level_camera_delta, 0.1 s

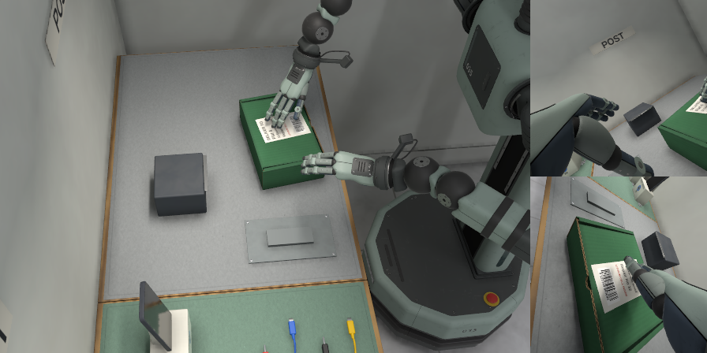R 89 1049 1027, 12 99 12, -66 17 -73, 21, tips 47 87 62, 23 121 81, 4 120 94, -15 122 82. L 131 968 774, -51 76 40, 84 54 5, 81, tips 13 10 103, 18 -89 104, 3 -90 105, -11 -90 102. Base. Camera 1935, 1 79 61, 100 -1 0

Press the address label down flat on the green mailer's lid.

R491508497500500500502t501500500i500501499m500506494r500500500 L499501500500500500500t500500500i500501500m500500500r500501500 B500500500
